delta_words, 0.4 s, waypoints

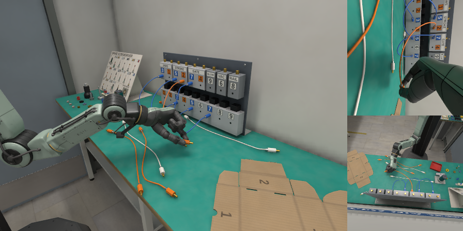R 15 378 633, 72 63 -29, 43 -8 90, 1, tips 20 41 148, 22 69 149, 8 54 76, -14 50 69. Base. Camera 1194, -2 41 91, 100 5 0

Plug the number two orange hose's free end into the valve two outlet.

R left 75 up 8 away 57 tipnear 1 ccw 12 close 1t502511496i502488496m500500500r500501499 B500500500
